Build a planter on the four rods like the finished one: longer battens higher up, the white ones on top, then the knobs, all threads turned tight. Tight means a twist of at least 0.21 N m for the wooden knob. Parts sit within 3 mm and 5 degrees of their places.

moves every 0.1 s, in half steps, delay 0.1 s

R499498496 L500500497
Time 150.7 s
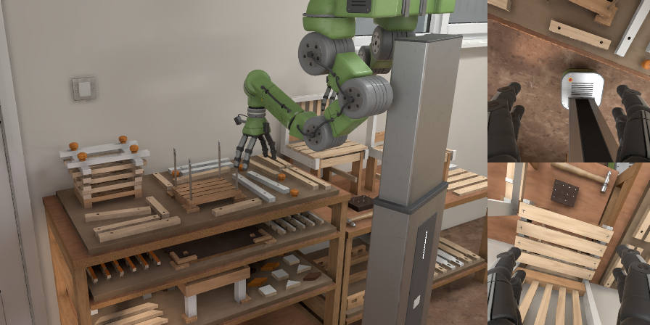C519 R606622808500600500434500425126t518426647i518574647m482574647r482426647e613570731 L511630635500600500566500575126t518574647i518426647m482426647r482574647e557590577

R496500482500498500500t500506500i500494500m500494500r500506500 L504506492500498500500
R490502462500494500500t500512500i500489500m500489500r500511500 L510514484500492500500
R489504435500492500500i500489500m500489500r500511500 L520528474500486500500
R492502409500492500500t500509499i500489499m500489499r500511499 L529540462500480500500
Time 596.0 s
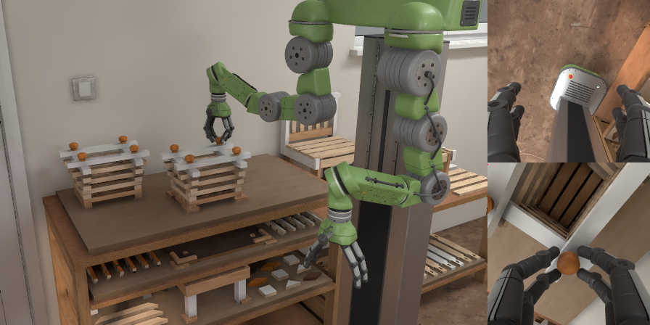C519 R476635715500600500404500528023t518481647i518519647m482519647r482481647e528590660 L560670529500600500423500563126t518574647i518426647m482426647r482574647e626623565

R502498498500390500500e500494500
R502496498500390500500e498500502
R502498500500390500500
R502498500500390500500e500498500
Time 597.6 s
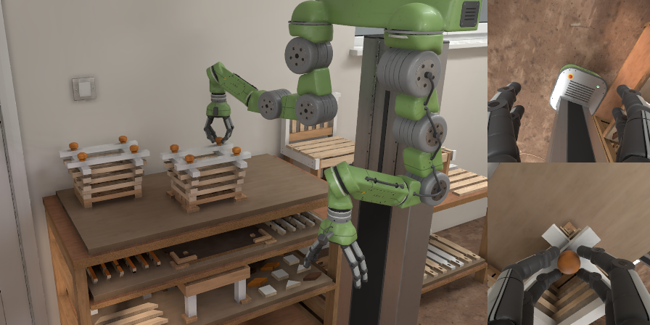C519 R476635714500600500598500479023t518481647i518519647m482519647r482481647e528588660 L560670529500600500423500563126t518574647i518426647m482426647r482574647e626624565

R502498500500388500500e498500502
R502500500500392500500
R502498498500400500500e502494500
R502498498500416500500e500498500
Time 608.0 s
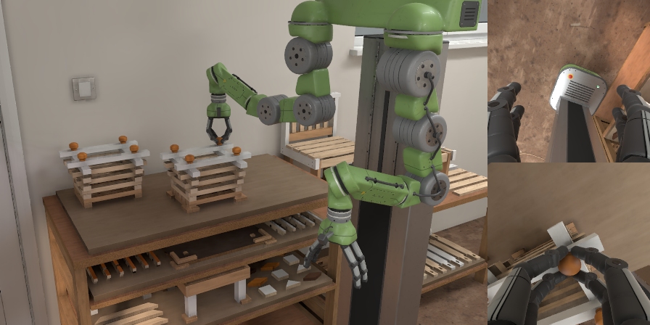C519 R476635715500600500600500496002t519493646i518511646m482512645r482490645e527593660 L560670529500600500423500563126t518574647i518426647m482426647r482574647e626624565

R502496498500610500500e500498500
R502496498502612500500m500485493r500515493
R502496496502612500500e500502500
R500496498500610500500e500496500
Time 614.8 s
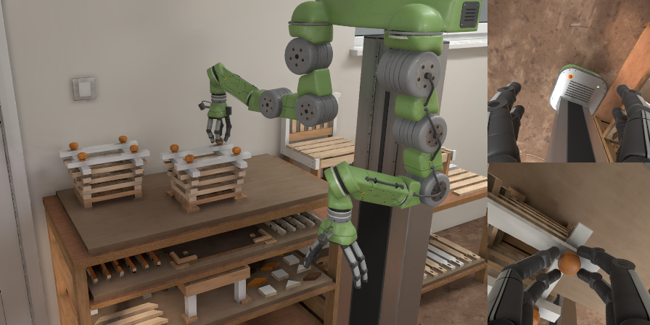C519 R476635714500600500545500589022t518481646i518519646m482519646r482481647e528587659 L560670529500600500423500563126t518574647i518426647m482426647r482574647e626624565

R502498498500502500500t500504500i500495500m500495500r500505500
Rt500504500i500495500m500495500r500505500
Rt500504500i500495500m500495500r500505500
R502498498500502500500t500502499i500496498m500496498r500504498
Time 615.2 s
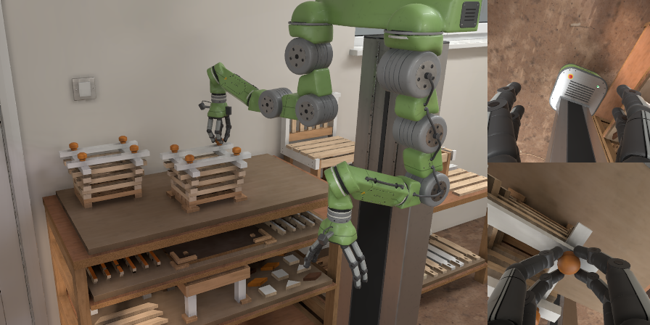C519 R476635714500600500546500589013t518486647i518514647m482515647r482486647e528587659 L560670529500600500423500563126t518574647i518426647m482426647r482574647e626624565

R502500498500506500500t500507497i500488495m500489495r500512495
R500500498500530500500t500512494i500481490m500481491r500519490
R500498498500558500500t500513494i500479490m500481491r500520490
R502496498500582500500
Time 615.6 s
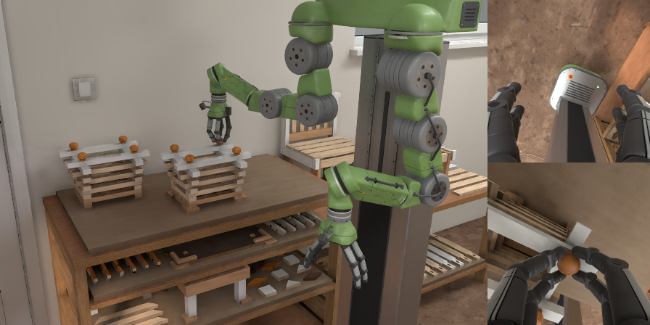C519 R476636714500600500555500584006t519489645i518511646m482511645r482489646e528588659 L560670529500600500423500563126t518574647i518426647m482426647r482574647e626624565

R502496498500596500500i500482491
R500496498502602500500
R500496498502602500500
R502496498500602500500
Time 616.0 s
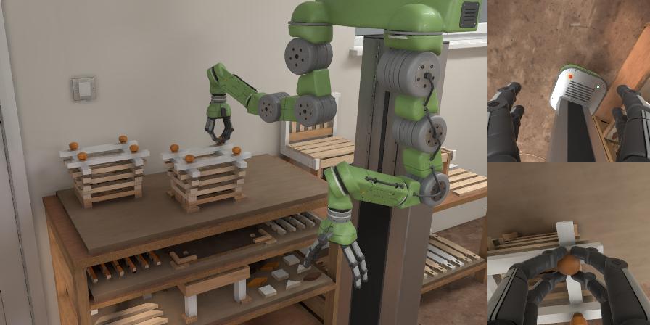C519 R476636715500600500592500540004t519491645i518510645m482510645r482490645e528592660 L560670529500600500423500563126t518574647i518426647m482426647r482574647e626624565

R502496498500602500500
R500496498500602500500e496508502
R500496498502602500500
R502496498502602500500e500498500
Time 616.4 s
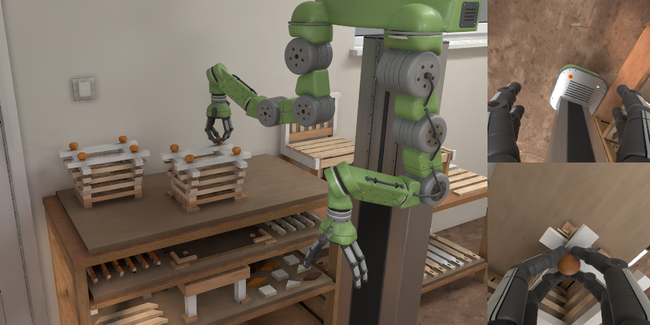C519 R476636715500600500590500457003t519491645i518510645m482510645r482490645e527595661 L560670529500600500423500563126t518574647i518426647m482426647r482574647e626624565

R502496498500602500500e500492500
R500496498500602500500
R502496498500604500500e498502502
R502496498500604500500e500496500
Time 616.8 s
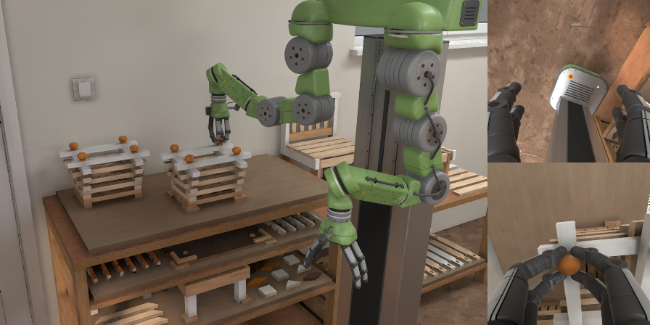C519 R476636715501600500535500406003t519491645i518510645m482510645r482490645e527595661 L560670529500600500423500563126t518574647i518426647m482426647r482574647e626623565

R502498498500602500500e500496500
R502496498500602500500e500498500
R502496498500600500500e500498500
R502498498500592500500
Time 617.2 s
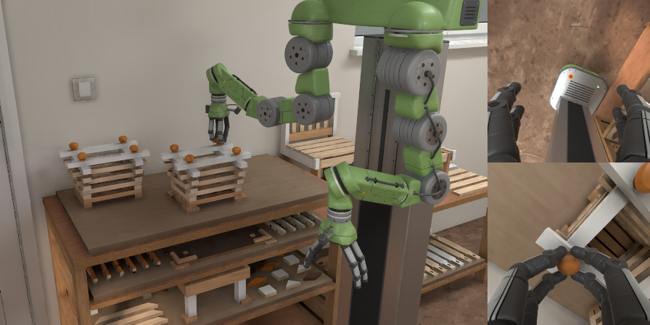C519 R476636714500600500470500405003t519491645i518510645m482510645r482490645e527595661 L560670529500600500423500563126t518574647i518426647m482426647r482574647e626623565

R502496498500578500500e498498500
R502496498500556500500
R502496498500536500500
R502496498500526500500
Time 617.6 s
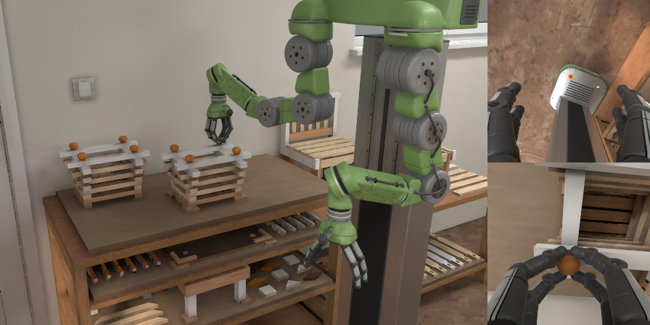C519 R476636715500600500417500444003t519491645i518510645m482510645r482490645e527595661 L560670529500600500423500563126t518574647i518426647m482426647r482574647e626622565

R502496498500524500500e500492500 Le500502500
R502496498500522500500
R502496498500522500500
R502496498500524500500
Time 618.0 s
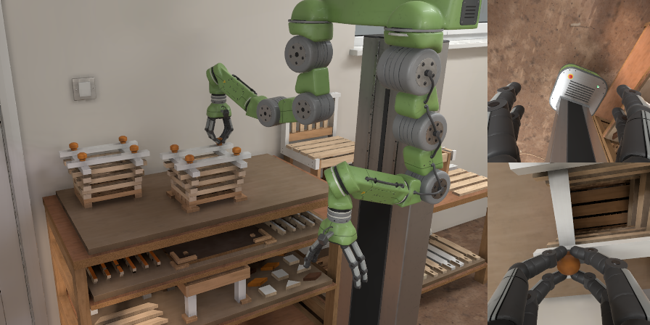C519 R476636715500600500408500460003t519491645i518510645m482510645r482490645e527595661 L560670529500600500423500563126t518574647i518426647m482426647r482574647e626623565

R502496498500524500500
R502496498500524500500
R502496498500524500500
R502496498500524500500e500492500 Le500502500
